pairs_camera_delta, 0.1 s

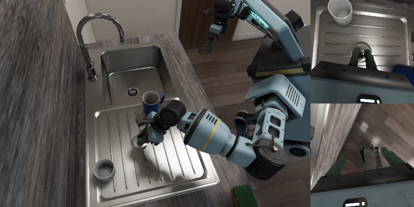R 302 -307 1059, 1 62 79, 54 -66 52, 110. L -58 141 812, -56 53 63, -4 -79 62, 19. Camera 1714, 0 -62 -78

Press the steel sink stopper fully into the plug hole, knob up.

R: position x=+0 y=+0 z=+0 | L: position x=-2 y=-18 z=+0 rotation rx=+0.0 ry=+3.8 rz=+7.6 grip=-19
